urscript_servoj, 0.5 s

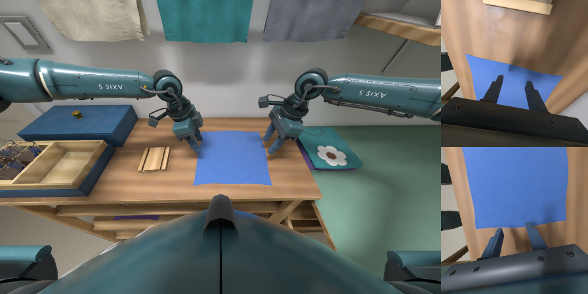R joints 98 49 -102 105 -76 72 -42, 446 -162 66, -3 25 -97, 99 10 0, 48. L joints 103 34 -110 102 -74 63 -28, 453 77 61, -1 -25 -97, 100 -1 0, 47. Torso joints 321. Base. Head 0 48. Camera 108 0 427, 67 0 -74, 0 -100 0
servoj([1.7167, 0.8482, -1.7827, 1.8357, -1.3323, 1.2617, -0.7366]) # right
rq_move(144) # right
servoj([1.8042, 0.5876, -1.9133, 1.7742, -1.2930, 1.1029, -0.4903]) # left
rq_move(147) # left
set_torso([0.321])
set_base([0.000, 0.000, 0.0000])
set_head([0.0015, 0.8385])

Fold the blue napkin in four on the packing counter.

servoj([1.6918, 0.8160, -1.8184, 1.8138, -1.3609, 1.1844, -0.6545]) # right
servoj([1.7764, 0.5472, -1.9231, 1.7503, -1.3232, 1.0632, -0.4381]) # left
